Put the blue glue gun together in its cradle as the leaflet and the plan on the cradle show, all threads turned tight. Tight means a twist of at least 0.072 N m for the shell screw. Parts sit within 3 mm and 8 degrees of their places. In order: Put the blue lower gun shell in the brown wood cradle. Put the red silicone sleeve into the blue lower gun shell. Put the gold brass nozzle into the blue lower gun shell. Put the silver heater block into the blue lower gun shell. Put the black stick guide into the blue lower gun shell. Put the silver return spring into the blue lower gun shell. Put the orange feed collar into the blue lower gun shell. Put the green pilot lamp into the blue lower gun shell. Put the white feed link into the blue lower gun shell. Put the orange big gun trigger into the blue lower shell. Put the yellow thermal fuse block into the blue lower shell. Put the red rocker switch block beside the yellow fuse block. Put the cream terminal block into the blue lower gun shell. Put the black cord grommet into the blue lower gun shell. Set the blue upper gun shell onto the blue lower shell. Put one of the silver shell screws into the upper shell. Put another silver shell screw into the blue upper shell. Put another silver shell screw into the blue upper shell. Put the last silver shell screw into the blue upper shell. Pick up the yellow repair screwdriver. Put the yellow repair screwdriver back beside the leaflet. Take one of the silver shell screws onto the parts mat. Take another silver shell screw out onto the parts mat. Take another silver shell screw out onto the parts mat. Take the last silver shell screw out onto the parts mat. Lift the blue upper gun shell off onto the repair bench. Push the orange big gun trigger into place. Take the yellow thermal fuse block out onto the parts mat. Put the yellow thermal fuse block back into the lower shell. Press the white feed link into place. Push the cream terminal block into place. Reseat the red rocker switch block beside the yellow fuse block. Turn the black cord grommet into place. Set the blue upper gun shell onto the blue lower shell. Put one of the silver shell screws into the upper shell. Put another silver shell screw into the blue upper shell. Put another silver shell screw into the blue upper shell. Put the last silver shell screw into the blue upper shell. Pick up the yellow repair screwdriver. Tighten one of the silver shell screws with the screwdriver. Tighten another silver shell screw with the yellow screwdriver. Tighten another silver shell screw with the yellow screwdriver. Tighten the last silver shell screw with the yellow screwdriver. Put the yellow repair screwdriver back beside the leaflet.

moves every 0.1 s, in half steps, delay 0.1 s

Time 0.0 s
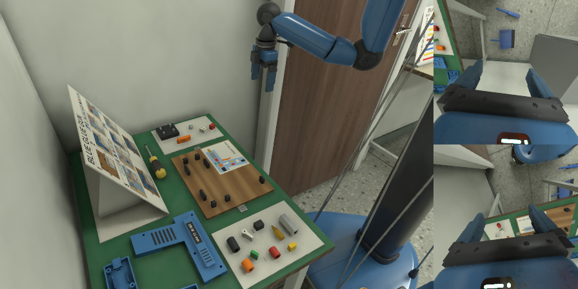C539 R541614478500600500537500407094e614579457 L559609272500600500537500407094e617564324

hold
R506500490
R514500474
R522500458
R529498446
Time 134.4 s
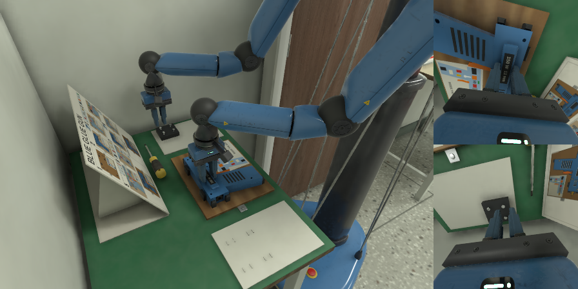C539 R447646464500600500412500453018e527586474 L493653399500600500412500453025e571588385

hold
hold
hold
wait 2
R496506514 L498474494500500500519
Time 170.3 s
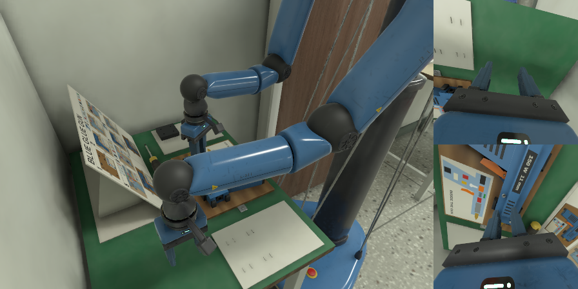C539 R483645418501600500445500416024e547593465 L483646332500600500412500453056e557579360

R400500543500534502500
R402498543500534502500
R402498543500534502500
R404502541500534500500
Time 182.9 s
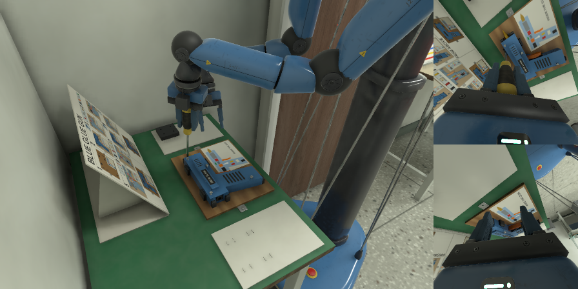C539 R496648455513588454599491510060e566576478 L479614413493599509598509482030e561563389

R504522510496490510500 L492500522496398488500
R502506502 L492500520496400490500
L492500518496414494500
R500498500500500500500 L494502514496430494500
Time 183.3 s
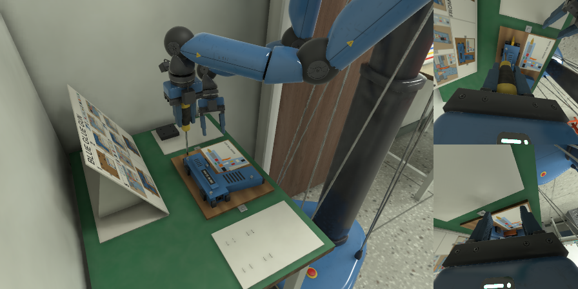C539 R497655458510586451598500519060e566576478 L477615418498600503583500556030e555558394

R500498500 L498512510498456496500
L498520506498480500500
L500516502
hold
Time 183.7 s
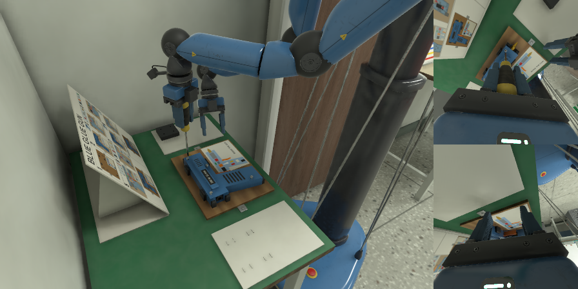C539 R497654458510586451598500520060e566576478 L476618421500600500557500582030e552556396

hold
hold
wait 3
R500500500500500500466 L502480498500504500500
L502466496502512500500
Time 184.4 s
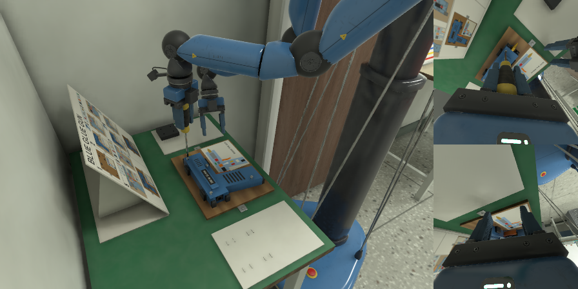C539 R497654458510586451598500519060e566576478 L476618421500600500557500582030e552556396

L504474492504536502500
L508490486504564504500
L510496482504584508500
R500494498502502500500 L510498478504596510500
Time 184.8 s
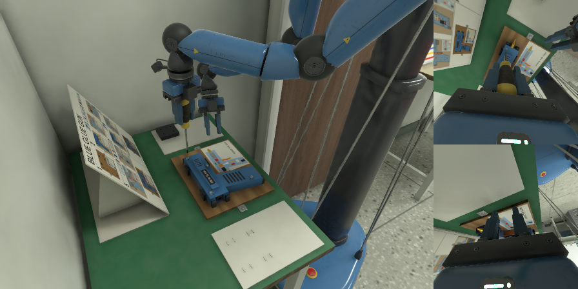C539 R497655458510586451598500520026e566576478 L477613419498600502578500563030e555558394

R498476490506510492500 L510498478504602512500
R496456482510518482500 L512498480502604512500
R492440476514526476500 L512500478500602516500
R490430470516530472500 L512500478498602518500
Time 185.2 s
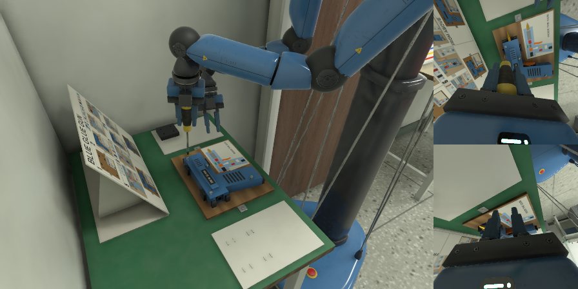C539 R496649456512588454599493512026e566576478 L479613414493599508599507491030e560562390

R490426466518532470500 L512500478496602518500
R490430464520536468500 L512500478496600520500
R488448462522540464500 L512502480494600522500
R488468458522544462500 L510502478492600524500
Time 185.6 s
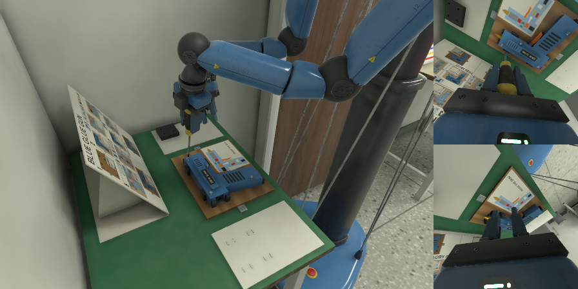C539 R494634448521590462594471484026e561576478 L482613409488598514563519424030e567566386

R488480456522544460500 L510500480490600524500
R488488456524544460500 L512500480488600526500
R486490454524546460500 L512502480486600528500
R488490454524546460500 L512502480484598530500
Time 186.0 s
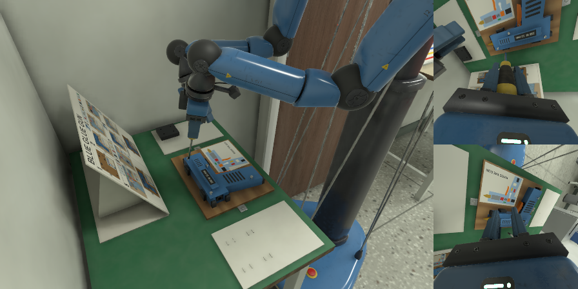C539 R491629439537588469571452449026e548574474 L484613405482596519488517402030e573569383

R488488454524544460500 L512502480482596530500
R488488454524544462500 L512502480480596532500
R486488452524546462500 L512502480480596534500
R486486452524546462500 L512502482478596534500
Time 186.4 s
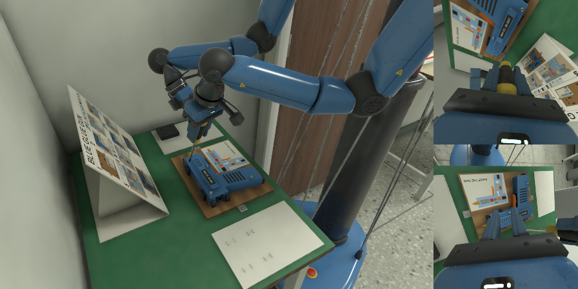C539 R489626428552580469532448421026e534569469 L487614400475594523423495436030e580572380

R486486452524544462500 L512502484474594534500
R486488452524544460500 L512502484472592536500
R486488452524546460500 L512502484472588536500
R484486450524546462500 L510502486474580534500
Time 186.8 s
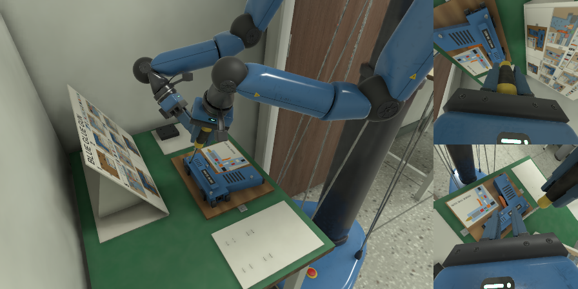C539 R485624417564568463488462408026e521562463 L490615396468591526406466506030e587574379

R484486450524544462500 L508502490480560524500
R484488450524544462500 L506500494486540516500
R494498454520536470500 L504500496492520508500
R506506458514526478500
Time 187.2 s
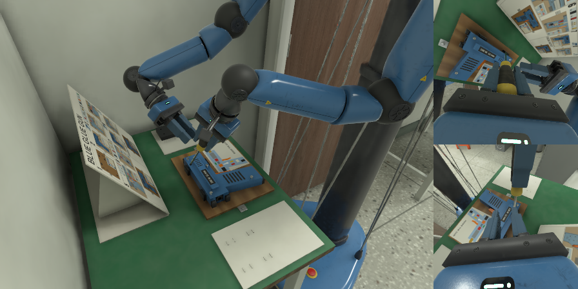C539 R482621406568556452449488415026e510553458 L491615394464589529428454552030e592575378

R520514466508514488500 L500498500
R528520474
R530522478
R524518482498502500474
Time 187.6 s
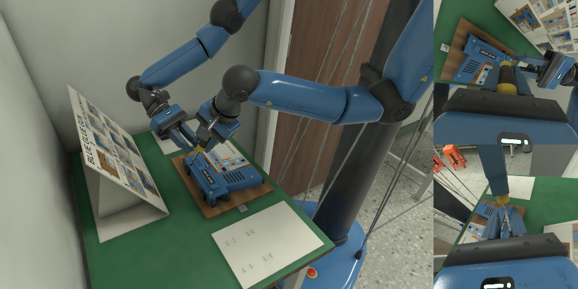C539 R485624398568552448439501421026e509551455 L491615393463589529430454554030e592575378

R514510490
hold
hold
R500500500
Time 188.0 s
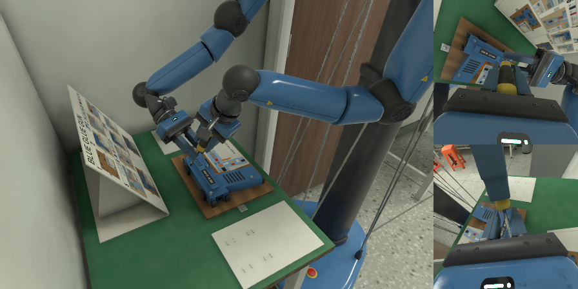C539 R489626396567552447438500422022e511552454 L491615393463589529430454554030e592575378

hold
hold
hold
L500498502500502502528
hold
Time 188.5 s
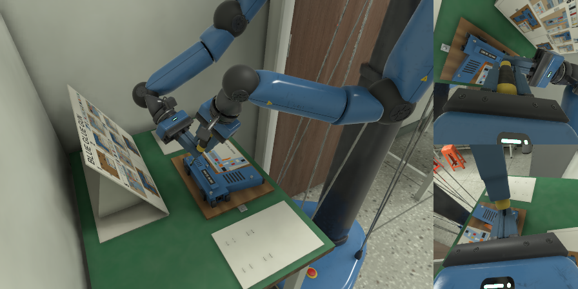C539 R489626396567552447438500422005e511552454 L491615393463589528430454554030e592575378

L500498502502500500500
hold
hold
hold
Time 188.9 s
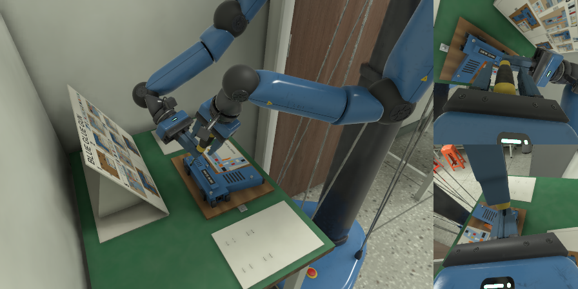C539 R489626396567552447438500422005e511552454 L491615394463588529430453554058e592575378

hold
hold
L510480492
L520456486
L526438480
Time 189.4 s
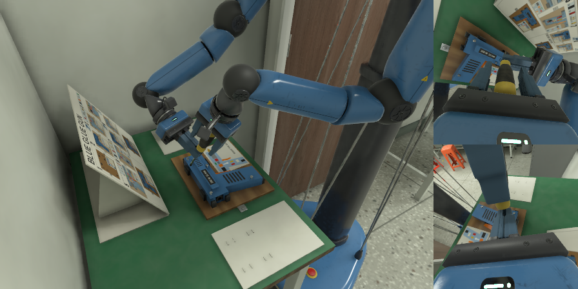C539 R489626396567552447438500422005e511552454 L492613393463588529431453554058e593575378

L532428474500500498512
L540440466496500494500
R496502504502500502500 L546464460492500490500
R478510518512504510500 L552506450486500484500
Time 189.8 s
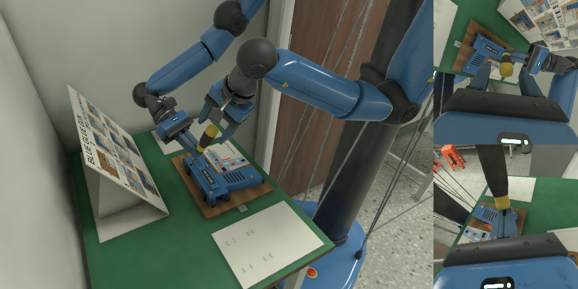C539 R489626396567552447438500422005e511552454 L499599387464589528430455555068e595575377

R456518536522510518500 L555542441482500476500
R438528553530516526500 L557556439480500472500
R425532565538518532500 L557556439480502474500
R417534571540518534500 L557556437480502474500
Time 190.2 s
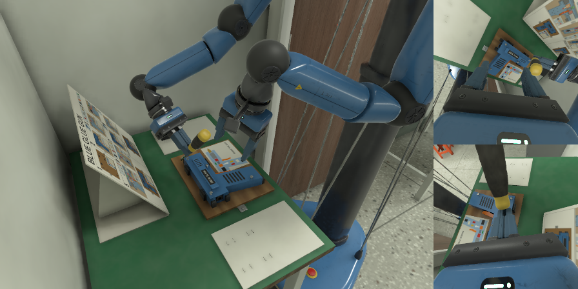C539 R480631403556567452432503427005e514556458 L511605375479596516424473559070e598575377

R415534571540520534500 L555552441480500476500
R415534571542520534500 L544542454484500480500
R415532573542520534500 L530528468488500486500
R415528573542520536500 L514514484
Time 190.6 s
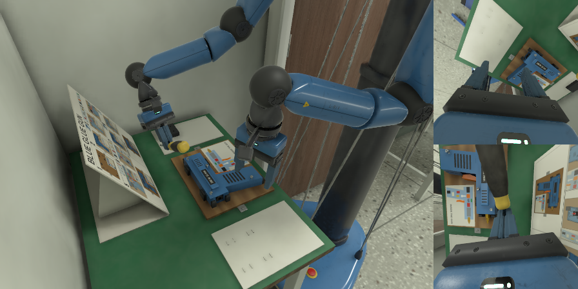C539 R461638419529591470421506439005e515558461 L523617362497600503422496562070e601576377

R419526571540518534500 L504504496498500498500
R437522555530514526500
R458518536520508518500
R478510518512504510500
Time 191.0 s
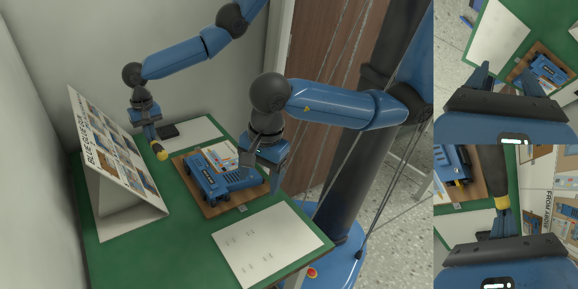C539 R444644433505600495413502452005e511555460 L525619360500600500422500562070e601576377

hold
R500498500
hold
hold
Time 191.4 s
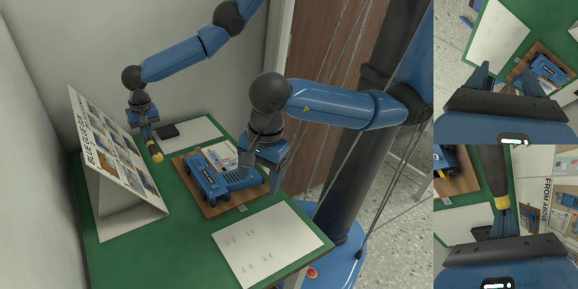C539 R441646435500600500412500453005e510553459 L525619360500600500422500562070e601576377

hold
hold
L500500500
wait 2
R500500500 L500502500
R500510500e502512500 L500510500e500510500
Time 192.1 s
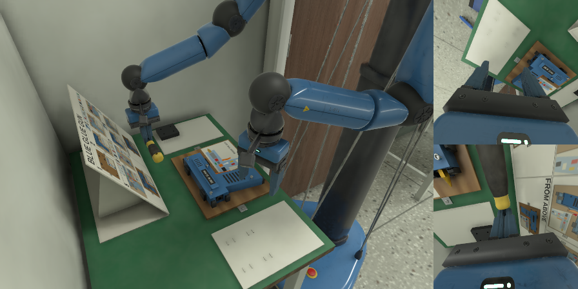C539 R441646435500600500412500453005e510553459 L524619360500600500422500562070e601576377

R500524500e502530502 L500524500e500526500
R500540500e502540500 L500538500e500538500
R500546500e498540500 L500546500e500542500
R500546500e496538498 L500548500e502542500
